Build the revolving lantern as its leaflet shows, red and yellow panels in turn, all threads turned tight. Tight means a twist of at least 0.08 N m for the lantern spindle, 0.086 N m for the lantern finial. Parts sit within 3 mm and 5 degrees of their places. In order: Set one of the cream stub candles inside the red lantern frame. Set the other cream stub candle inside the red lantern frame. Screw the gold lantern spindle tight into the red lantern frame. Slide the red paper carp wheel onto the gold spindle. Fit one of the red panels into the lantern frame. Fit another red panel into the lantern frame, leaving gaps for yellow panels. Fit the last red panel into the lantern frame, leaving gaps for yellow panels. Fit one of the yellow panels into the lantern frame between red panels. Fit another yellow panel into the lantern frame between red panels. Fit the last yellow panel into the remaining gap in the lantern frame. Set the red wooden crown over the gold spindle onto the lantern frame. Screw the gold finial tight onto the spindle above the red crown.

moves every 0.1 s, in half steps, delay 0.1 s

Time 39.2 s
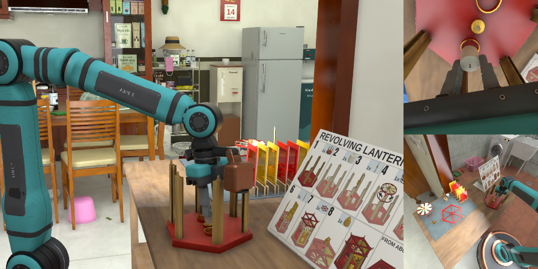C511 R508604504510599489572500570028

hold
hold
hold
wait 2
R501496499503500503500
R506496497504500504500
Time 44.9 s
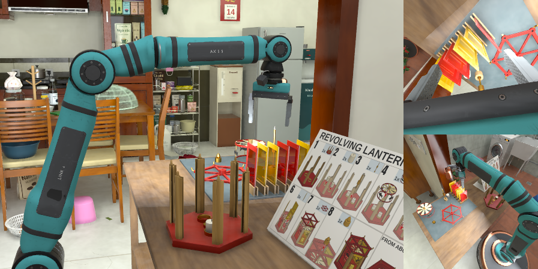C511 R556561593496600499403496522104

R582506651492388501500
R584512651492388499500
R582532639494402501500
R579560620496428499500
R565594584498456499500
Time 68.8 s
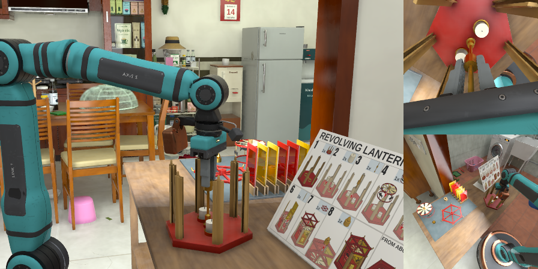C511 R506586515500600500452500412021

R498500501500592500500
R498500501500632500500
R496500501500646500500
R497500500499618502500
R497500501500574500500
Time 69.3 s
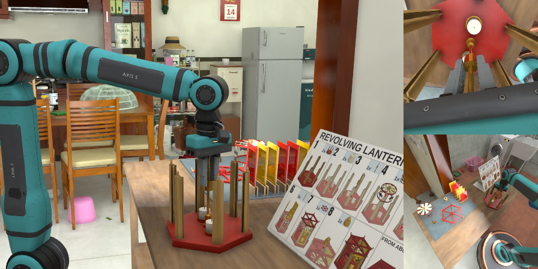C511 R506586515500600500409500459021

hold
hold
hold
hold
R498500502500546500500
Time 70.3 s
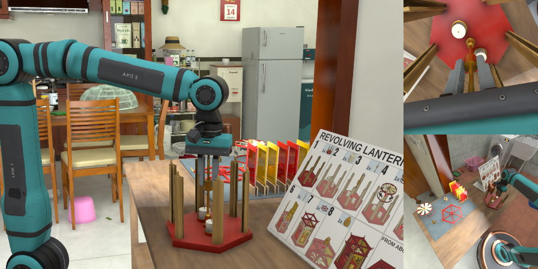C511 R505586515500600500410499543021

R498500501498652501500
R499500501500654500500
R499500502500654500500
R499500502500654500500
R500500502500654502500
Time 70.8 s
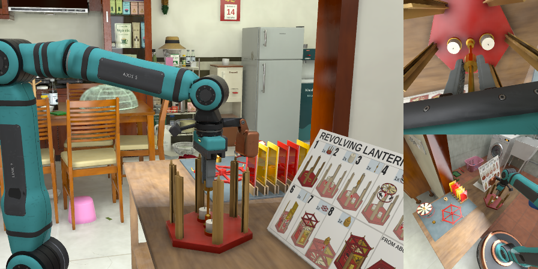C511 R505586515500600501489499599021

R500500500500654502500
R500500500498654502500
R500500500498654501500
R500500500498654501500
R499500499499654501500
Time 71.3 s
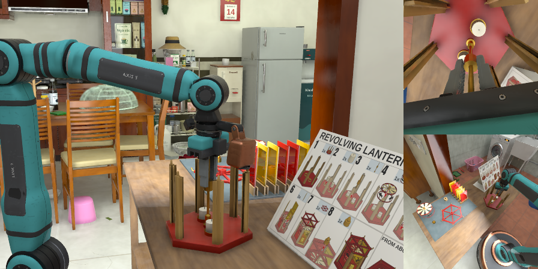C511 R505586515500600501578499562021

R498500499497654501500
R498500499497654501500
R498498500498654502500
R498498500498654502500
R498498499499654502500
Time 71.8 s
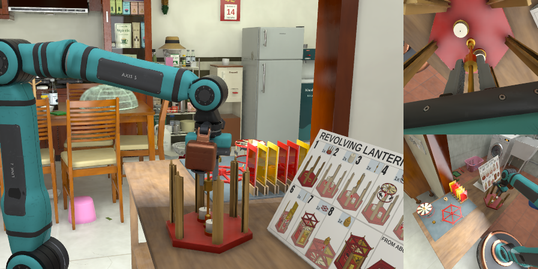C511 R506586515501600501594499466021

R497498499499652503500
R497498500501652502500
R497498500502648501500
R497498501502616501500
R497498501501572503500
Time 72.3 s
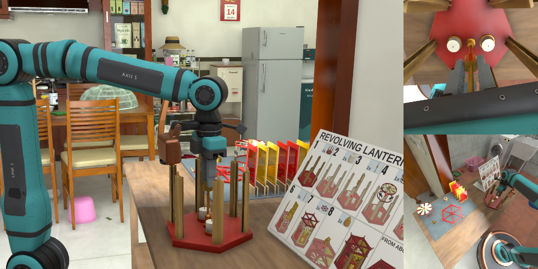C511 R506586515501600500521500402021

hold
hold
R498498500500504500500
hold
hold
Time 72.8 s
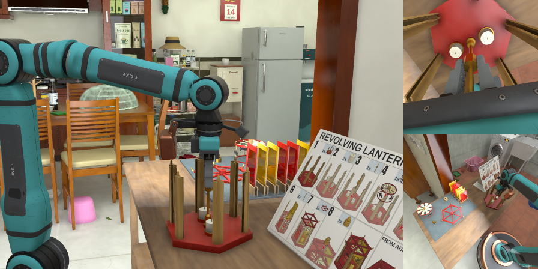C511 R506586515500600500499500400021

R498500500500500500510
hold
hold
hold
R496496502500496500500
R496496502500462500500
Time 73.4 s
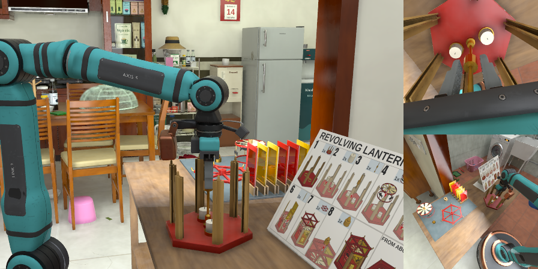C511 R506586515500600500499500400031

R498496502500418500500
R498498500500378498500
R498498500500356498500
R497498501501348498500
R497498501501346498500
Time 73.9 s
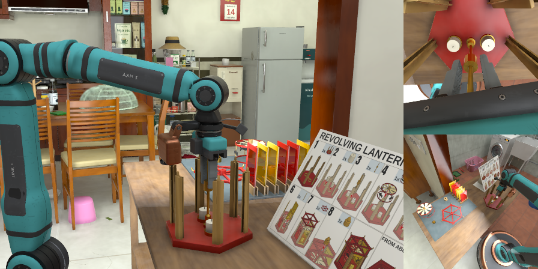C511 R506586515500600500557500418031

R497498500500344500500
R497498500500344500500
R498496501499344498500
R498496500501344498500
R498496502502344498500
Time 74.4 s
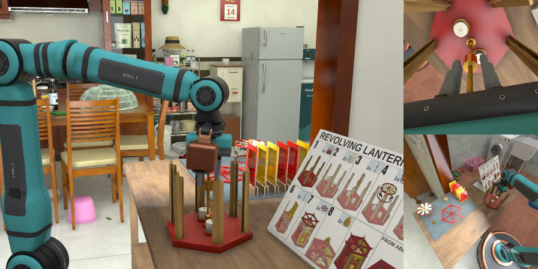C511 R506586515500600501600500508031

R498498502500344498500
R497498501501344498500
R497498501501344498500
R497498500501344499500
R497498499502344499500
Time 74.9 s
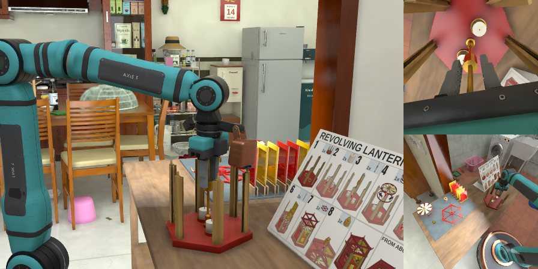C511 R506586515499600501544500590031

R496498501501344497500
R496498501500344498500
R498496502500344498500
R498496499500344500500
R498498499500344500500
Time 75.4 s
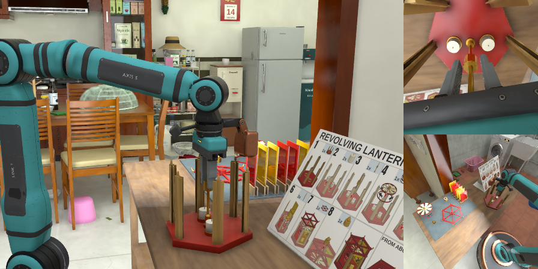C511 R505586515500600500445500583031

R497498500502344501500
R498498501502344499500
R498498501502344499500
R498498500502346500500
R498498500500374500500
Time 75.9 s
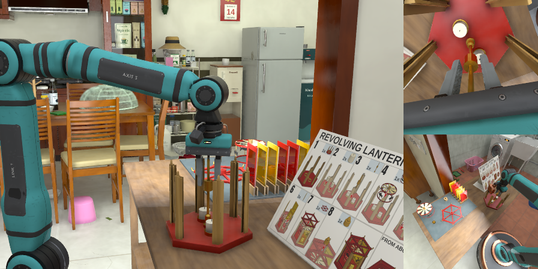C511 R506586515500600500400500494031

R498498500500418500500
hold
hold
hold
hold
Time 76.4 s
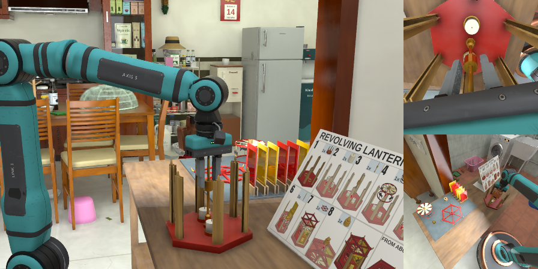C511 R506586515500600500413500451031

R499498502500500500469
hold
hold
hold
hold
R497498501500530500500
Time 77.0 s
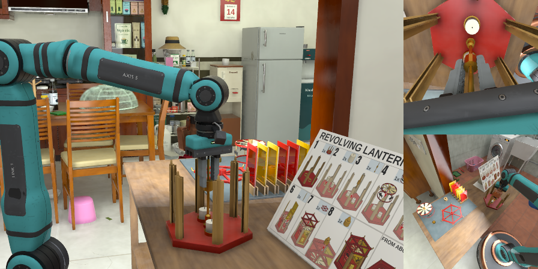C511 R506586515500600500413500450021

R497498501500574500500
R497498501500616500500
R497498501500640500500
R498498501500650502500
R498498502500654502500
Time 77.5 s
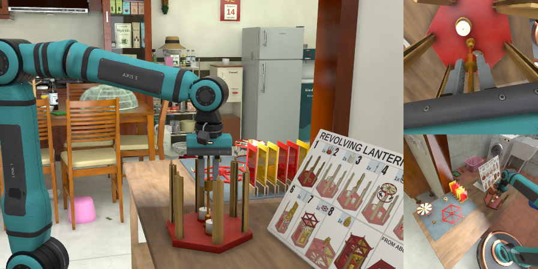C511 R506586515500600500401500516021

R498498502498656502500
R498498501498656501500
R498498501498656501500
R499498501500656500500
R499498502500656500500
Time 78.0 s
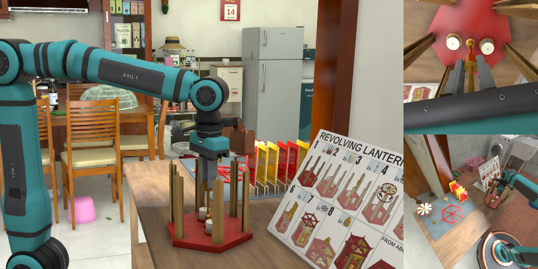C511 R505586515499600500464499593021

R499498502500656500500
R498498500498656502500
R498498500498656502500
R498498500498656500500
R500498500498656501500
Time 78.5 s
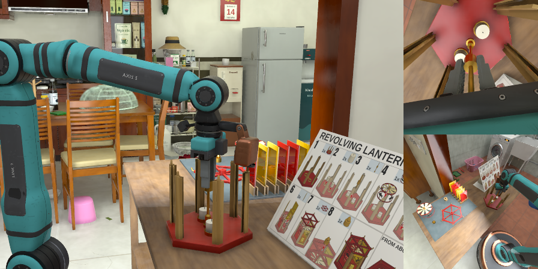C511 R505586515500600501562499579021

R499498498498656501500
R498498499499656502500
R498498499499656502500
R498498499499656502500
R498498500498656502500
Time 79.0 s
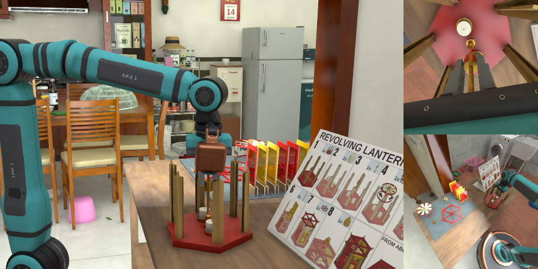C511 R506587515501600501599499486021

R498498498498656502500
R497498499499656503500
R497498499499656503500
R497498500500656503500
R497498501501634503500
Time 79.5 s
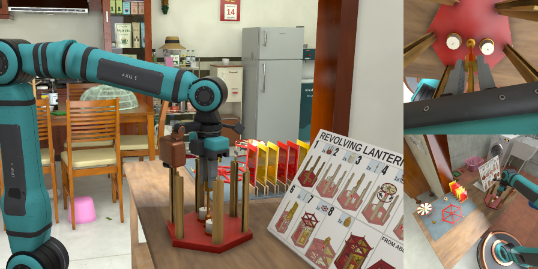C511 R506587515501600500548499412021

R497496501501592503500
hold
hold
R496496500500506500500
hold
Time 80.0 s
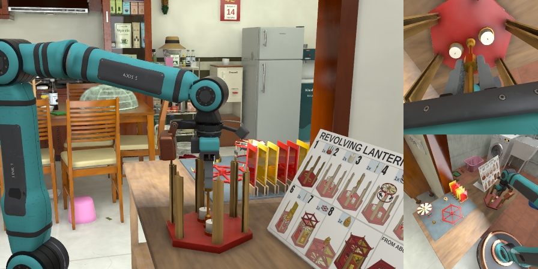C511 R506587515500600500499500400021

hold
hold
R498496500500500500510
hold
hold
hold
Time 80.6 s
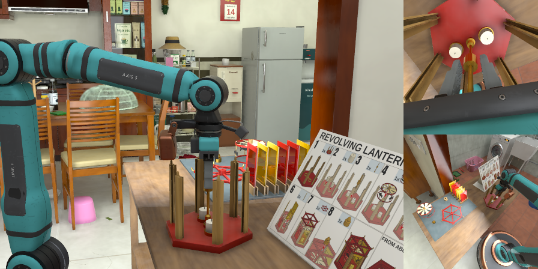C511 R506586515500600500499500400031

R498498502500478500500
R498498502500436500500
R498498502500392500500
R498498500500362498500
R498498500500350498500
R497498501501346498500
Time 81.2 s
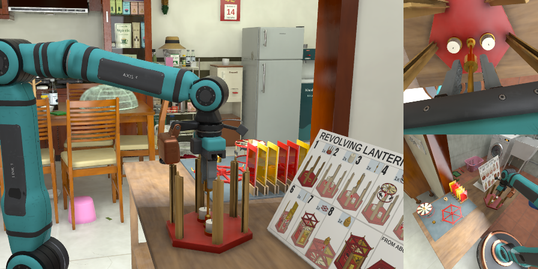C511 R506586515500600500551500414031

R497498500500344500500
R497498500500344500500
R498498501500344500500
R496498501501344497500
R496498502502344498500
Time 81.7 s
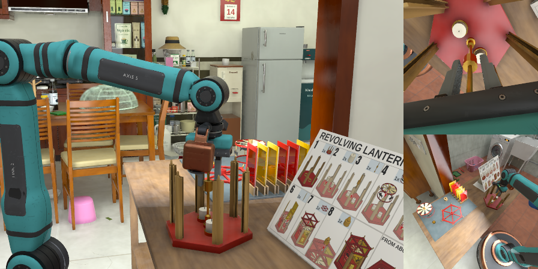C511 R506587515499600500600501499031

R496496502500344498500
R497496501501344498500
R497496501501344498500
R497498500501344499500
R497498500502344499500
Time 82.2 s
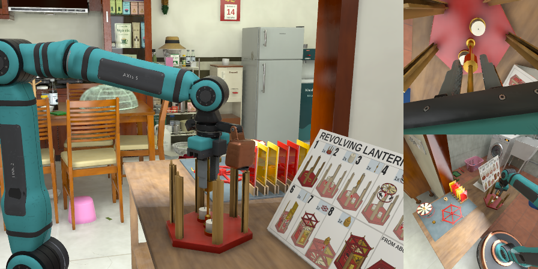C511 R506586515499600501551500586031

R497498499502344499500
R498498500502344500500
R498498500500344498500
R498498502500344498500
R497496501501344498500
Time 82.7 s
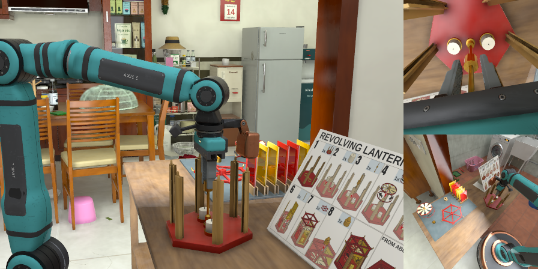C511 R506587515499600500452500588031

R497498500500344500500
R499498501500346500500
R498498501500346500500
R498498501502344499500
R498498500502358500500
